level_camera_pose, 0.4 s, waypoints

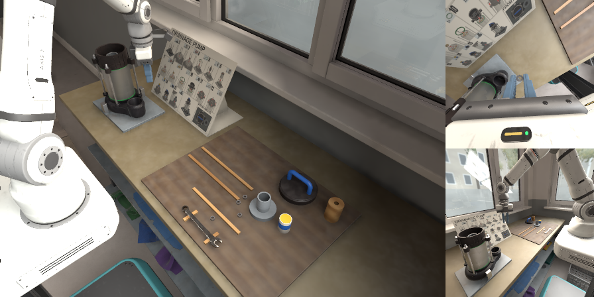R -259 568 976, 0 100 0, 16 0 -99, 15. Base. Camera 809, 0 68 73, 100 1 0
R435642494500600500516500401015 B500500500

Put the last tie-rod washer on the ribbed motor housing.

R414633529499600501498501400012
